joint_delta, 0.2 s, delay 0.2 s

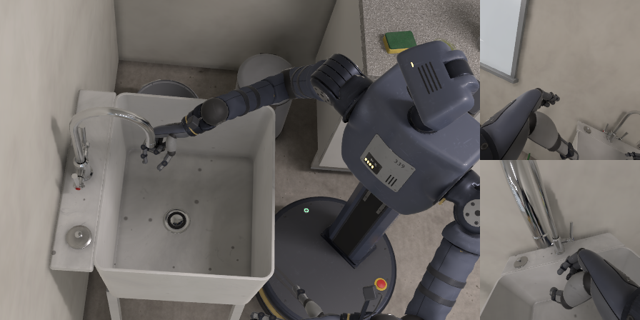R joints -20 28 27 124 18 -60 84, 461 -457 413, 68 30 -67, 36 -93 -5, 16, tips 15 25 124, 16 69 125, 6 44 73, -10 41 65, -21 39 59. L joints 46 18 -8 109 62 -78 49, 570 68 707, 2 -87 -49, -97 10 -21, 96, tips 15 12 123, 21 -106 124, 4 -106 125, -13 -107 122, -28 -104 102. Torso joints 762. Camera 983 175 2037, -39 -26 -88, -72 68 11

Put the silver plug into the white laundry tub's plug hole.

R676441351365301491539507t500495501i499505501m500500501r500500500l500500501 L500500500500501500500500
